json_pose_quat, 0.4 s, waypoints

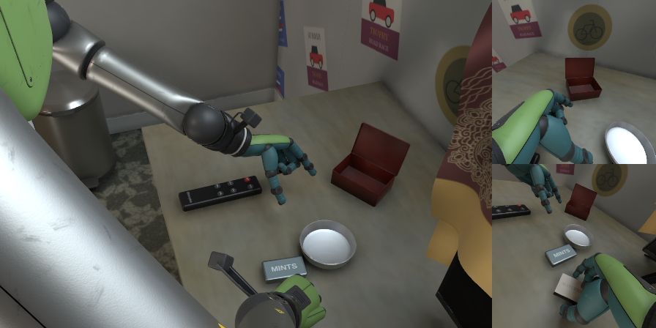R 366 -91 17, -14 24 -96, 86 51 0, 36, tips 15 12 124, 15 81 125, 6 43 74, -9 40 64, -22 40 58. L 465 144 63, 40 -55 -74, -79 -61 3, 61, tips 15 5 124, 15 -99 126, 6 -43 74, -10 -40 66, -21 -39 60. Camera 224 -490 744, 16 71 -68, 98 -22 0
{"right": {"position": [0.366, -0.091, 0.017], "rotation": [0.123, -0.490, -0.860, -0.072], "gripper": 0.036, "thumb": [0.015, 0.012, 0.124], "index": [0.015, 0.081, 0.125], "middle": [0.006, 0.043, 0.074], "ring": [-0.009, 0.040, 0.064], "little": [-0.022, 0.040, 0.058]}, "left": {"position": [0.465, 0.144, 0.063], "rotation": [0.172, 0.840, -0.405, 0.318], "gripper": 0.061, "thumb": [0.015, 0.005, 0.124], "index": [0.015, -0.099, 0.126], "middle": [0.006, -0.043, 0.074], "ring": [-0.010, -0.040, 0.066], "little": [-0.021, -0.039, 0.060]}}

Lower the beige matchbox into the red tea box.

{"right": {"position": [0.363, -0.091, 0.017], "rotation": [-0.003, -0.495, -0.869, 0.006], "index": [0.015, 0.082, 0.125], "ring": [-0.010, 0.040, 0.065], "little": [-0.021, 0.039, 0.059]}, "left": {"position": [0.539, 0.215, 0.057], "rotation": [0.168, 0.846, -0.384, 0.331], "index": [0.015, -0.098, 0.126]}}
